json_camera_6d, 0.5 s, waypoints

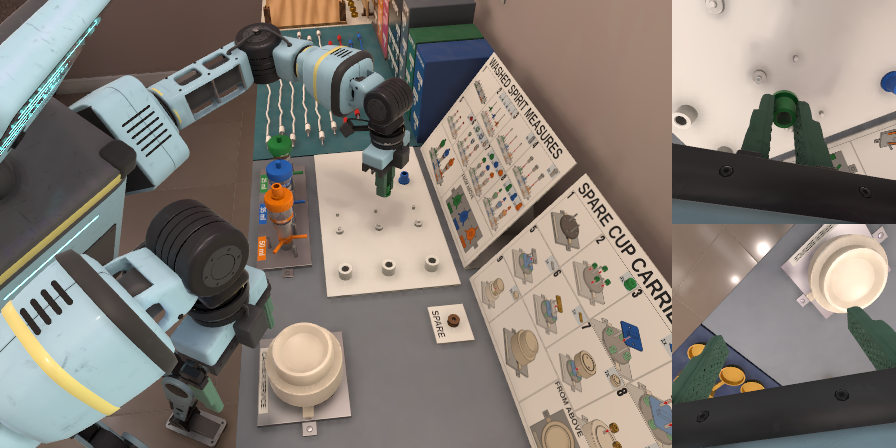R -118 166 568, 4 70 71, 41 -66 63, 110. L 106 -80 993, 4 70 71, 58 -60 55, 19. Base. Camera 755, -4 -70 -71
{"right": {"position": [-0.118, 0.166, 0.568], "rotation": [-0.911, -0.268, 0.313, 0.410, -0.664, 0.625], "gripper": 0.110}, "left": {"position": [0.106, -0.080, 0.993], "rotation": [-0.817, -0.386, 0.428, 0.575, -0.603, 0.553], "gripper": 0.019}, "base": [0.000, 0.000, 0.000]}

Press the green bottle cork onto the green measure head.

{"right": {"position": [-0.118, 0.166, 0.568], "rotation": [-0.911, -0.268, 0.313, 0.410, -0.663, 0.626], "gripper": 0.110}, "left": {"position": [-0.063, -0.194, 1.018], "rotation": [-0.992, -0.062, 0.109, 0.121, -0.715, 0.688], "gripper": 0.000}, "base": [0.000, 0.000, 0.000]}
